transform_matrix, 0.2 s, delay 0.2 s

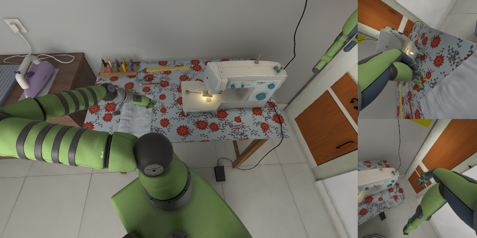R 511 95 598, 0 0 -100, 100 0 0, 118, tips 15 -28 141, 23 110 144, 6 110 144. L 215 596 116, 35 30 -89, -73 68 -6, 10, tips 15 -27 146, 23 -54 143, 7 -52 144. Camera 13 56 859, 33 41 -85, 79 -62 0
right matrix: 0.000 1.000 -0.001 0.511 1.000 0.000 -0.002 0.095 -0.002 -0.001 -1.000 0.598; gripper: 0.118; thumb: 0.015 -0.028 0.141; index: 0.023 0.110 0.144; middle: 0.006 0.110 0.144
left matrix: -0.580 -0.734 0.352 0.215 -0.674 0.676 0.298 0.596 -0.456 -0.065 -0.887 0.116; gripper: 0.010; thumb: 0.015 -0.027 0.146; index: 0.023 -0.054 0.143; middle: 0.007 -0.052 0.144

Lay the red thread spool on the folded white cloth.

right matrix: 0.000 1.000 -0.001 0.511 1.000 0.000 -0.001 0.096 -0.001 -0.001 -1.000 0.598
left matrix: -0.569 -0.745 0.349 0.162 -0.680 0.665 0.310 0.619 -0.463 -0.061 -0.884 0.048; gripper: 0.000; thumb: 0.015 -0.034 0.146; index: 0.023 -0.050 0.143; middle: 0.006 -0.050 0.143
